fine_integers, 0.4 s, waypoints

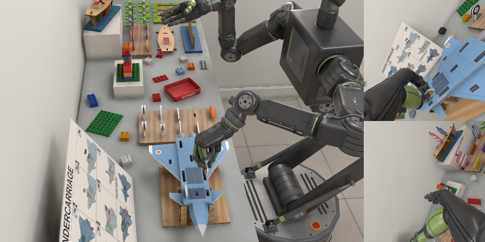R 507 -231 345, 73 68 2, 63 -66 -40, 96, tips 15 -12 123, 21 106 124, 4 106 125, -13 107 122, -28 104 102. L 507 376 164, 8 33 -94, -99 8 -6, 1, tips 15 -39 124, 24 -55 125, 6 -54 125, -11 -42 56, -22 -42 51. Base. Camera 743 1230 1081, -14 -75 -65, -99 17 2
50697,-23123,34451,-17474,-2992,-15135,9600,1493,-1202,12307,2112,10565,12424,394,10633,12532,-1255,10668,12163,-2815,10436,10223,50712,37563,16415,-19332,20841,2682,69,1536,-3883,12407,2354,-5491,12532,631,-5414,12509,-1050,-4239,5570,-2223,-4157,5066,0,0,0

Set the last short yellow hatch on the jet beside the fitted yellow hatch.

50710,-23111,34449,-17483,-2986,-15130,9600,1492,-1200,12307,2112,10562,12425,393,10631,12533,-1256,10666,12164,-2815,10434,10224,51378,43124,14829,-19366,20945,2890,0,1638,-4900,12083,2269,-4968,12335,591,-4923,12261,-1072,-4262,5553,-2186,-4154,5054,-2,-22,1
